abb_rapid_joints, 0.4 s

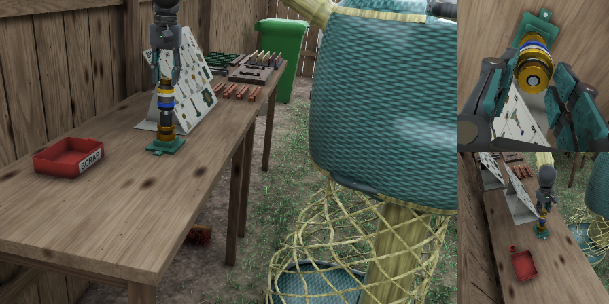R joints 118 7 77 101 -63 -77 -22, 586 216 1021, 0 0 -100, 94 33 0, 41. Torso joints 555. Base. Camera -53 1209 1304, 36 -84 -40, -91 -42 6
MoveAbsJ [118.5,7.4,77.0,101.0,-63.2,-76.9,-22.1], vmax, fine, tool0;
g_MoveTo 41.3;
Set_torso [555.3];
Set_base [0.0,0.0,0.0];

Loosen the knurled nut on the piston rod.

MoveAbsJ [125.2,5.5,70.1,101.0,-56.6,-70.5,24.7], vmax, fine, tool0;
Set_base [0.1,0.0,0.0];
